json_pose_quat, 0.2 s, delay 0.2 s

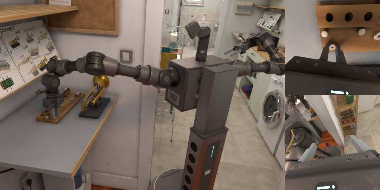R 196 -428 301, 32 81 -49, 87 -46 -18, 110. L 284 821 35, 0 0 -100, 60 -80 0, 21. Base. Camera -888 944 699, 78 -46 -43, -49 -87 5
{"right": {"position": [0.196, -0.428, 0.301], "rotation": [0.326, -0.762, -0.405, -0.385], "gripper": 0.110}, "left": {"position": [0.284, 0.821, 0.035], "rotation": [0.000, -0.948, -0.318, -0.002], "gripper": 0.021}, "base": [0.000, 0.000, 0.000]}

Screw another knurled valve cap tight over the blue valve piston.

{"left": {"position": [0.294, 0.776, 0.087], "rotation": [-0.002, -0.813, -0.582, 0.001], "gripper": 0.000}}
